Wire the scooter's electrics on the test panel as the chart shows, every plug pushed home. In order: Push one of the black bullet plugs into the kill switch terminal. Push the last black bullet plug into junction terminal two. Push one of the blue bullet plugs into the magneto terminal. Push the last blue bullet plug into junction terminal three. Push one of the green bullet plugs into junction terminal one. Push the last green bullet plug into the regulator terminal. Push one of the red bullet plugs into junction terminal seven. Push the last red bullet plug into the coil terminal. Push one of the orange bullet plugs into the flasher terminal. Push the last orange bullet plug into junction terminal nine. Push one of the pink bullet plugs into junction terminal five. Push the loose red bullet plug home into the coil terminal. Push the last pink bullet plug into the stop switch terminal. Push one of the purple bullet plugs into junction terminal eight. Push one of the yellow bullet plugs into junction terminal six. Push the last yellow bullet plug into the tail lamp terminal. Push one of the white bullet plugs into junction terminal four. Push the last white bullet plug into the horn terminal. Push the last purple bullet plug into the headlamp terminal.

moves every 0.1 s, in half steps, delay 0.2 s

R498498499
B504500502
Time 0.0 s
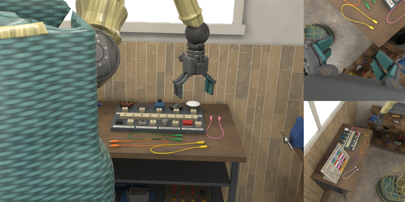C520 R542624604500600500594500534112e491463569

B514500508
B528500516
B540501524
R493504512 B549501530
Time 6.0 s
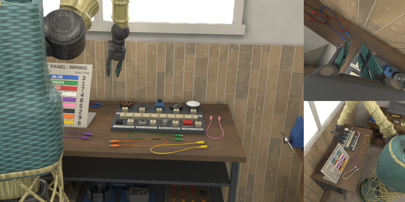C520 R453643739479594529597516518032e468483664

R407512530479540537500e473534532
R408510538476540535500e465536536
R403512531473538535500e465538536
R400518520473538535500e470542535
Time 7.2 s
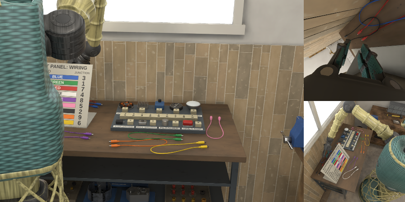C520 R389657748432572513539550422032e450509685

R397526511457528529500e458568528
R403534516456526528500e458578528
R413552513456524528500e463596529
R431566510457522527500
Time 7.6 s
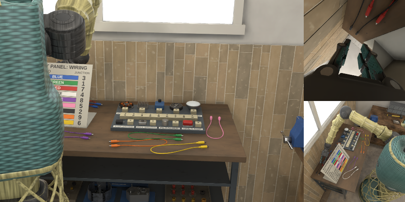C520 R367662749420560508511528405032e442521691

R462564505469514518500
R487552503484508510500
R498528499493504505500
hold
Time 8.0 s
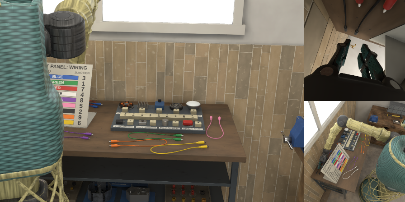C520 R354675752412548504496501400032e435542696

R500498500
hold
R497502500500500500489
R482510503
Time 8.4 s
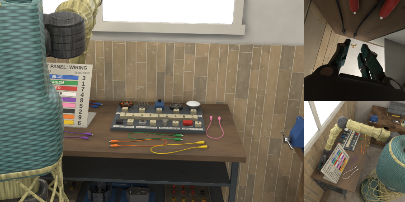C520 R354677751412547504495500400032e436546697

R465518507
R457522508
R458524507
R469522503
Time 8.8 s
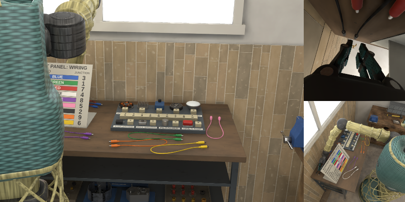C520 R349680753412547504495499400021e433549697

R484520500e482518500
R494512501
R497504500
hold
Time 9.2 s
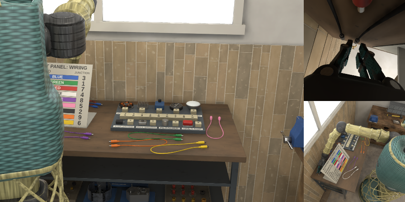C520 R344685753412547504495499400021e428555698

hold
hold
R500504500
R500510500
R500512500
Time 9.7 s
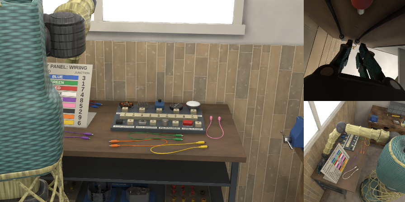C520 R344685753412547504495500400021e427555698

R498510499
R500500500
hold
hold
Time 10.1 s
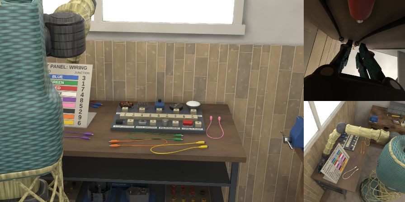C520 R344686754412547504495500400021e427557698

R498500499
hold
R498500499
R498500499500500500478
R500500497
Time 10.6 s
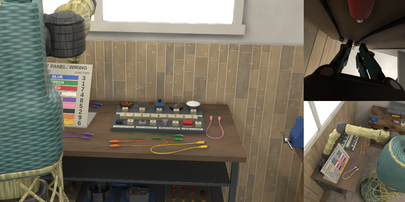C520 R344686754412547504495500400021e427557698

R498502496
hold
hold
hold
